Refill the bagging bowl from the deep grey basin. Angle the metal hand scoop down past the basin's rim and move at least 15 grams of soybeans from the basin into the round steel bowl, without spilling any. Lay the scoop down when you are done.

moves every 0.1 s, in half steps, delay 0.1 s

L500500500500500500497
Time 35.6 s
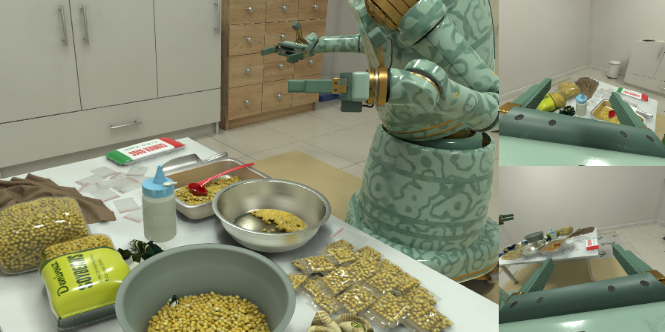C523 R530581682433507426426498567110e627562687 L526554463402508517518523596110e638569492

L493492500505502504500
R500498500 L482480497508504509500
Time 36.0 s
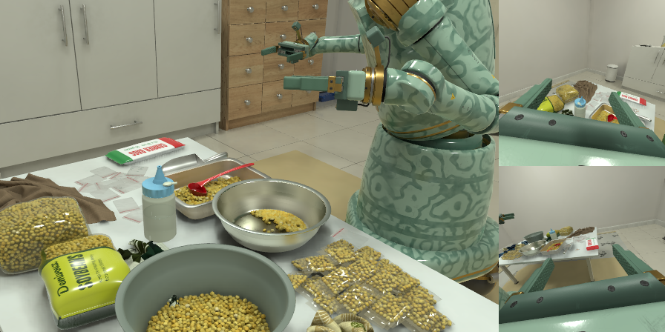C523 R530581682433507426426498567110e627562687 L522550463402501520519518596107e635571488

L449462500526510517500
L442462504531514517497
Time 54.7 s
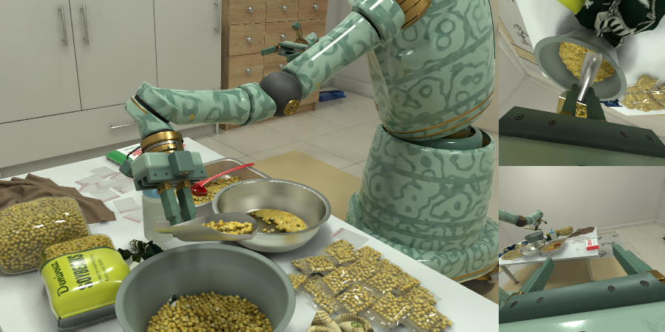C523 R530581682433507426426498567110e627562687 L484601414532574441572521566017e523564491

L489498539507480512500
L490498546509474515500
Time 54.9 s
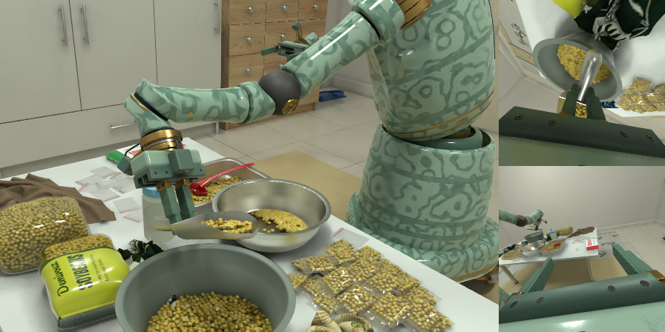C523 R530581682433507426426498567110e627562687 L483601417533577445567522571017e521563493

L490498553509470518500
L491496552507470519500
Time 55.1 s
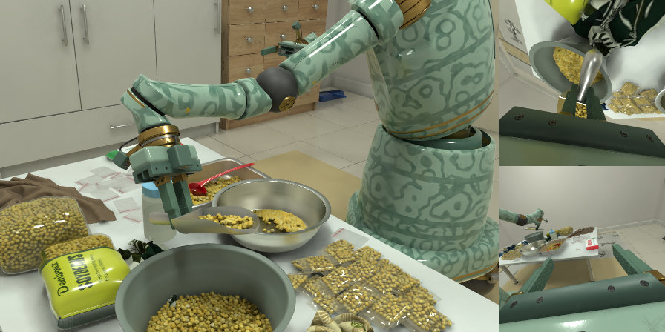C523 R530581682433507426426498567110e627562687 L482601422533581451558524578017e520562495

L494496552506468522500
L497496550506468522500
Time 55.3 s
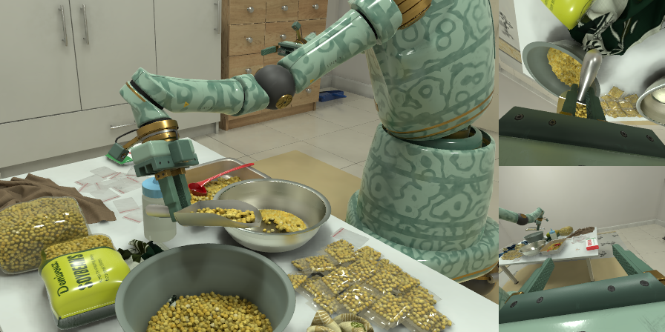C523 R530581682433507426426498567110e627562687 L481601428532584457547526585017e519562498

L500496551503468521500
L504496549502468522500
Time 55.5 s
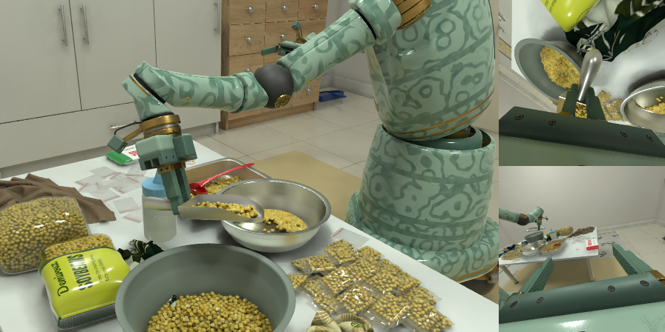C523 R530581682433507426426498567110e627562687 L481601433529588462534527590017e519562502

L507496547502468522500
L512496547499468522500
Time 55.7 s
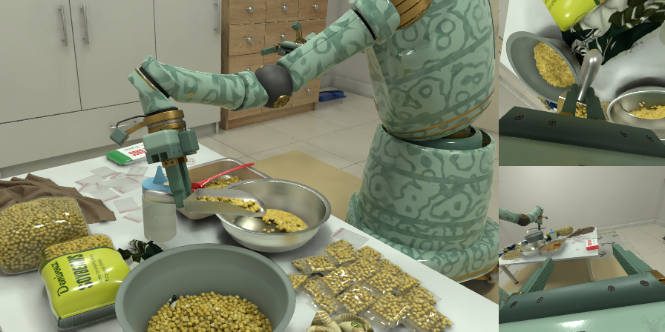C523 R530581682433507426426498567110e627562687 L482600438526590466521529593017e520564506

L514496547498468520500
L517496548496468521500
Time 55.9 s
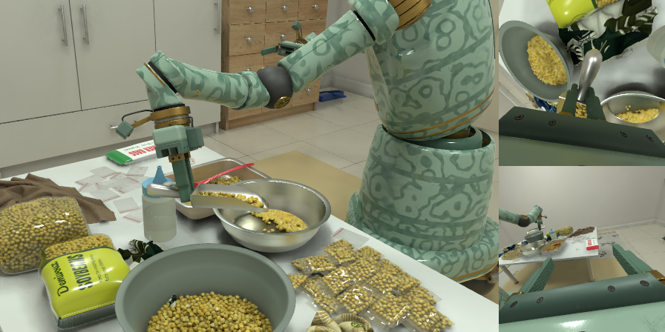C523 R530581682433507426426498567110e627562687 L483600443522592468507531595017e521566511

L521494548494466522500
L524494548494466522500
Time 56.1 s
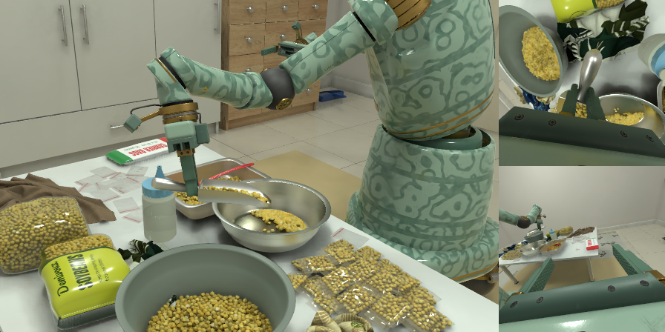C523 R530581682433507426426498567110e627562687 L485600448518594469494532594017e524569516

L528496551493468520500
L531496552491470520500
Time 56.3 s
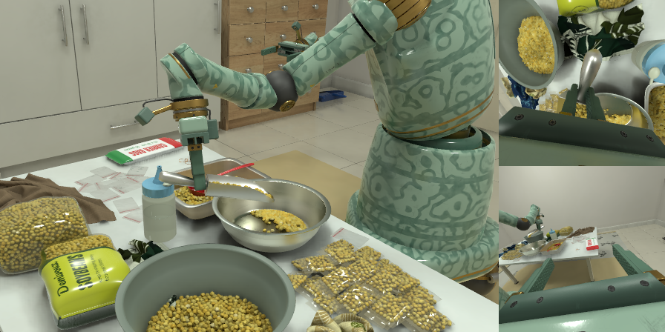C523 R530581682433507426426498567110e627562687 L487599454513594469479533592017e527571522

L531494549486470520500
L533492548485472521500e558538547
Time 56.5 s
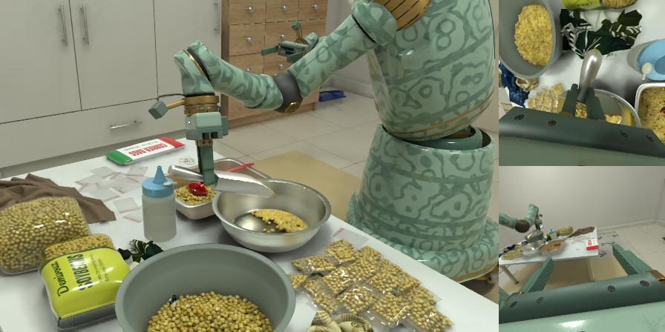C523 R530581682433507426426498567110e627562687 L490599459510594467467534588017e532574528

L531492544481476523500e575550528
L528490539477480523500e589560505
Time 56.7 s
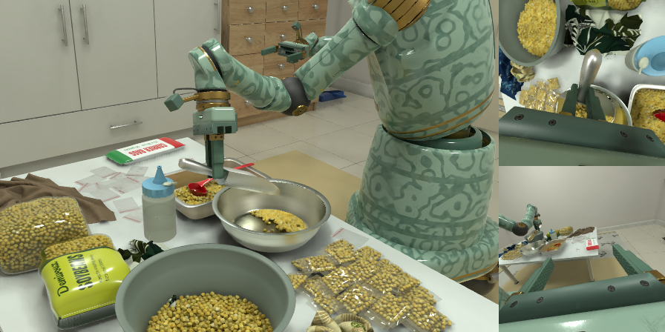C523 R530581682433507426426498567110e627562687 L494598464505592462455536582017e539579531

L522490533472486524500e597560487
L520490530469492523500e599556471
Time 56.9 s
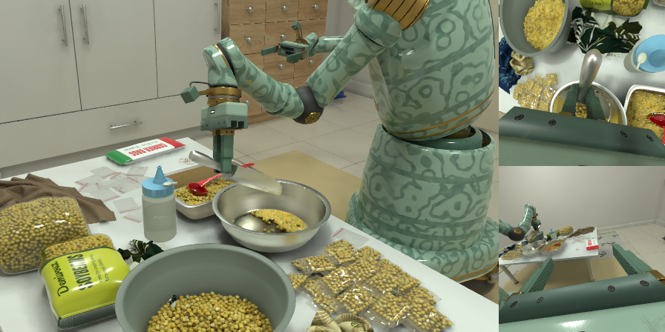C523 R530581682433507426426498567110e627562687 L497597468500589454446539575017e550586530

L516490523469496523500e597546456
L515492521469500523500e593538454
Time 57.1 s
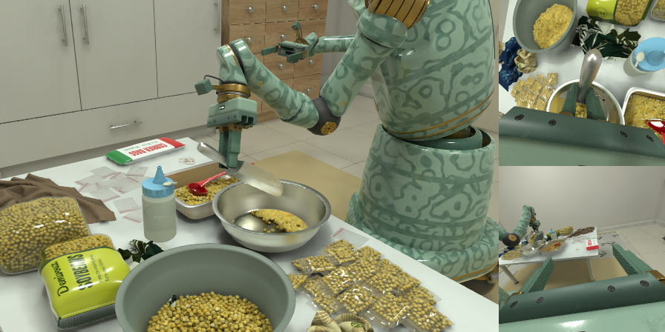C523 R530581682433507426426498567110e627562687 L499597471493583445441541569017e560591526

L514494520467502522500
L515496521467500522500
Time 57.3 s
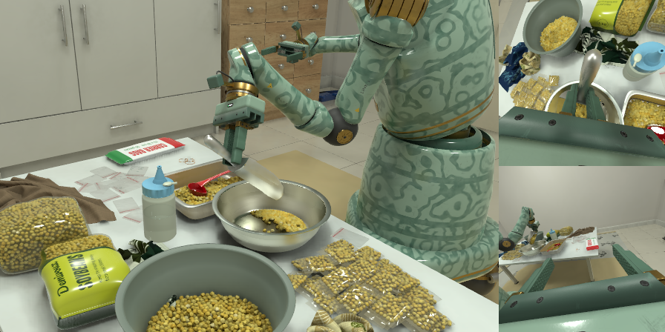C523 R530581682433507426426498567110e627562687 L500596473487576436437543565017e569594522

L516494523467500522500
L517494525468500521500e573506478
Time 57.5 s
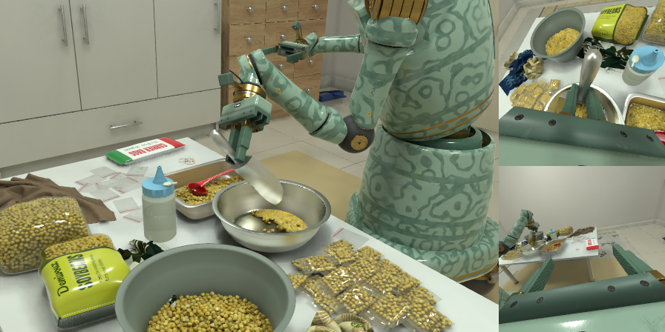C523 R530581682433507426426498567110e627562687 L502596476481566427433545559017e577595518

L518494526468500521500e567502483
L519494528468500524500e561500482
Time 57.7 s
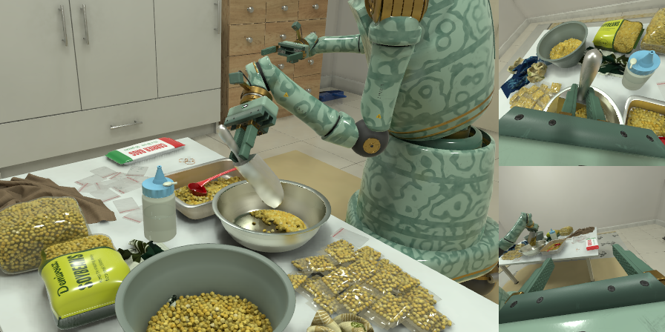C523 R530581682433507426426498567110e627562687 L504595478476555420430546554017e584595516

L519494528468500524500
L521496527467500522500
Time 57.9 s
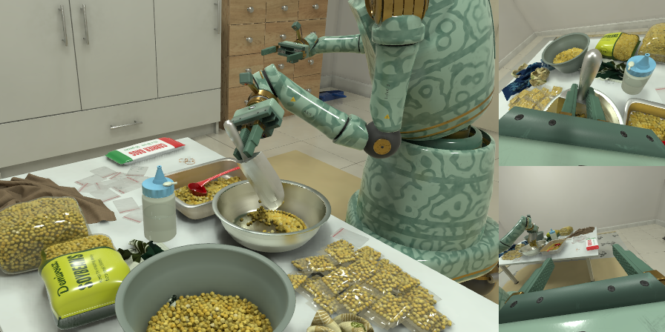C523 R530581682433507426426498567110e627562687 L506595481471543415426546549017e590595514

L522496529467500522500
L522496529468500521500
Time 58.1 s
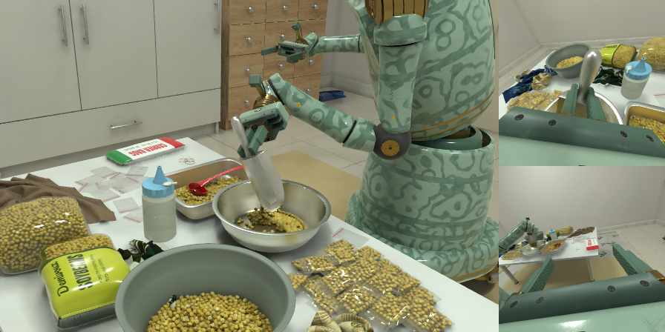C523 R530581682433507426426498567110e627562687 L508594484468530410422545543017e594595512

L522500529469500523500
L522502529468500524500
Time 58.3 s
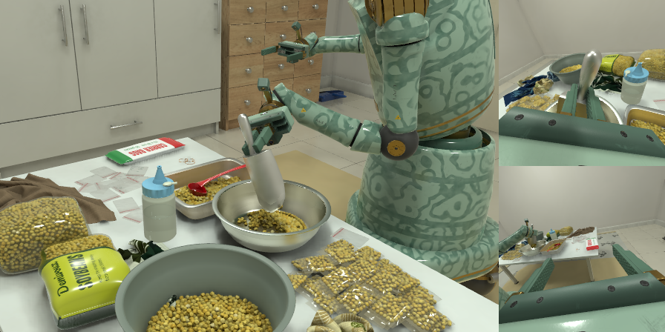C523 R530581682433507426426498567110e627562687 L510594487466517408418543539017e597594512

L521506527468498521500
L517506525474498518500
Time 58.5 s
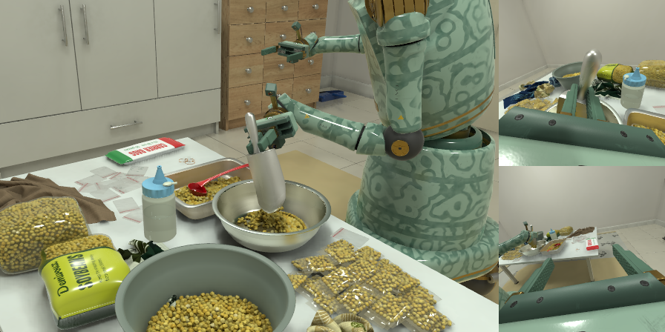C523 R530581682433507426426498567110e627562687 L513594491464503407415540534017e598594512

L514506520479500515500
L511506514482500513500
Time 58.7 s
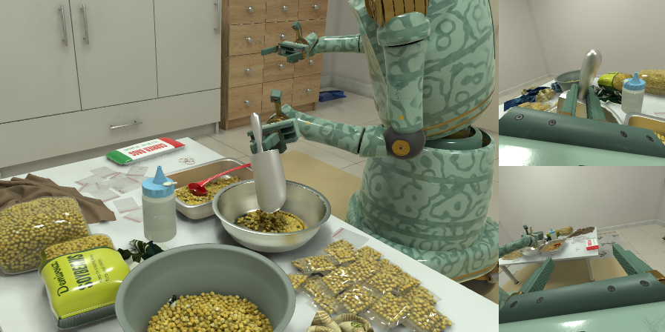C523 R530581682433507426426498567110e627562687 L514595493465492407412537530017e598594512

L507504508
hold
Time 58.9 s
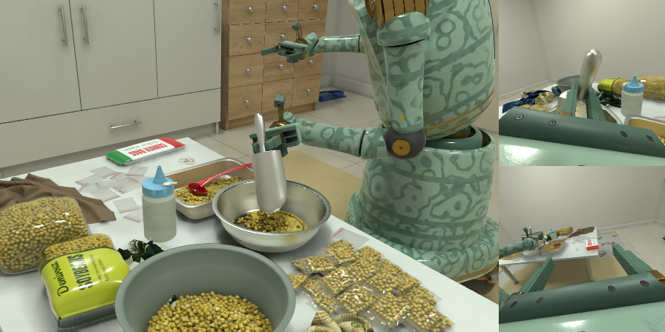C523 R530581682433507426426498567110e627562687 L516596494465485407410535528017e598594513

L500498500500500500500
hold
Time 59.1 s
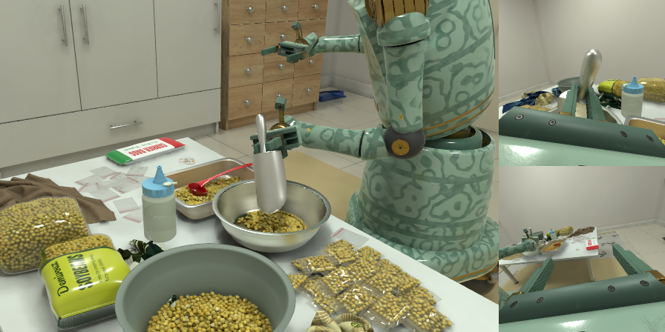C523 R530581682433507426426498567110e627562687 L516596495466485407410534528017e598594513

hold
hold
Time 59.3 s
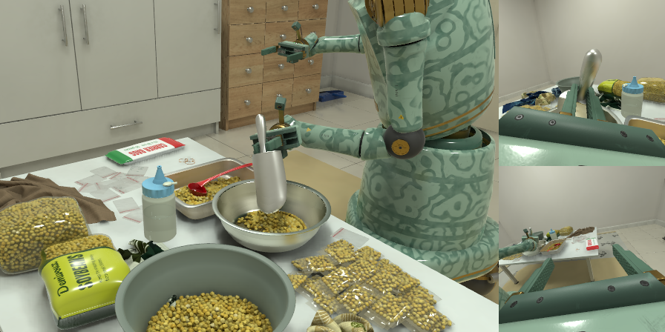C523 R530581682433507426426498567110e627562687 L516596495465485407410534528017e598594513

hold
hold
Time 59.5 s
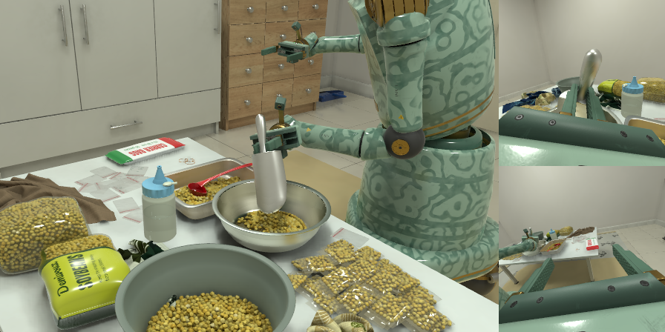C523 R530581682433507426426498567110e627562687 L515596495465485407410534528017e598594513

L500492496505504497500
L497486490511508491500
